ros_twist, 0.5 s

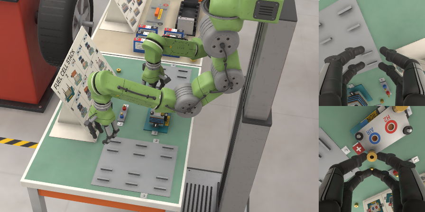R 307 10 93, -1 0 -100, 54 84 -1, 15, tips 18 -15 147, 18 16 147, -18 7 144, -18 -7 144. L 444 295 107, 2 1 -100, 91 -42 2, 28, tips 18 22 147, 18 -22 147, -18 -22 147, -18 22 146. Base. Camera 117 1385 1296, 8 -73 -67, -99 -16 5

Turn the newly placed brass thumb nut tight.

right_twist: {linear: {x: -0.019, y: -0.014, z: 0.000}, angular: {x: -0.01, y: -0.01, z: -1.33}}
right_gripper: {position: 0.001}
right_thumb: {thumb_x: 0.000, thumb_y: -0.008, thumb_z: 0.002}
right_index: {index_x: 0.000, index_y: 0.011, index_z: 0.005}
right_middle: {middle_x: 0.000, middle_y: 0.002, middle_z: 0.002}
right_ring: {ring_x: 0.000, ring_y: -0.001, ring_z: 0.002}
left_twist: {linear: {x: 0.000, y: 0.000, z: 0.000}, angular: {x: 0.00, y: 0.00, z: 0.00}}
left_gripper: {position: 0.028}
left_thumb: {thumb_x: 0.000, thumb_y: 0.000, thumb_z: 0.000}
left_index: {index_x: 0.000, index_y: 0.000, index_z: 0.000}
left_middle: {middle_x: 0.000, middle_y: 0.000, middle_z: 0.000}
left_ring: {ring_x: 0.000, ring_y: 0.000, ring_z: 0.000}
cmd_vel: {linear: {x: 0.000, y: 0.000}, angular: {z: 0.000}}
